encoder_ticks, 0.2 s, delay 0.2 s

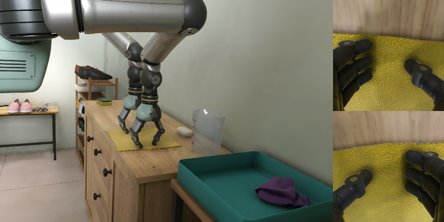R joints 98 17 -115 103 -66 3 8, 472 -57 19, -1 1 -100, -97 23 1, 40, tips 0 -29 144, 23 29 146, 0 29 146, -23 28 146. L joints 105 20 -127 101 -57 10 -24, 502 115 19, -3 1 -100, 97 -23 -3, 40, tips 0 29 144, 23 -28 146, 0 -28 146, -23 -28 146. Torso joints 671. Base. Camera -19 -865 353, 56 80 -22, 82 -56 7
3164,2243,740,3218,1296,2084,2140,40,0,-29,144,23,29,146,0,29,146,-23,28,146,3246,2274,608,3196,1394,2162,1771,40,0,29,144,23,-28,146,0,-28,146,-23,-28,146,671,0,0,2048

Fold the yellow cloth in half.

3156,2238,735,3209,1301,2081,2136,11,0,-11,140,23,17,144,0,17,145,-23,17,144,3239,2268,606,3185,1393,2170,1767,12,0,11,140,23,-18,144,0,-17,145,-23,-17,145,669,0,0,2048
